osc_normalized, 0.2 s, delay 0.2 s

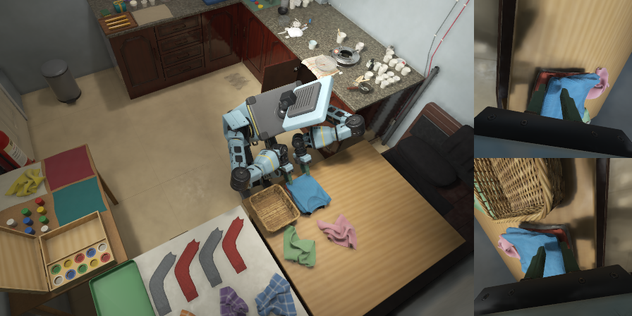R 413 -70 836, 57 10 -81, -82 -4 -58, 30. L 405 51 839, 58 7 -81, 81 7 58, 30. Base. Camera 1058 -762 2361, -50 27 -83, 44 90 3

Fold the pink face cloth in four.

[-0.028, -0.006, 0.075, -0.016, 0.118, 0.012, 0.45, -0.032, 0.000, 0.076, -0.008, 0.125, -0.001, 0.45, 0.000, 0.000, 0.000]
